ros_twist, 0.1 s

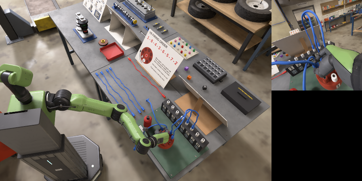R -140 -734 987, 74 -21 -64, -27 -96 0, 2, tips 13 35 123, 23 58 125, 6 46 62, -10 44 55. Base. Camera -619 -487 2113, 58 -10 -81, -16 -99 0

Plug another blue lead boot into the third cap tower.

twist: {linear: {x: 0.000, y: 0.000, z: 0.000}, angular: {x: 0.00, y: 0.00, z: 0.00}}
gripper: {position: 0.000}
thumb: {thumb_x: 0.020, thumb_y: 0.007, thumb_z: 0.006}
index: {index_x: 0.005, index_y: -0.010, index_z: -0.002}
middle: {middle_x: 0.000, middle_y: 0.000, middle_z: 0.000}
ring: {ring_x: 0.000, ring_y: 0.000, ring_z: 0.000}
cmd_vel: {linear: {x: 0.000, y: 0.000}, angular: {z: 0.00}}
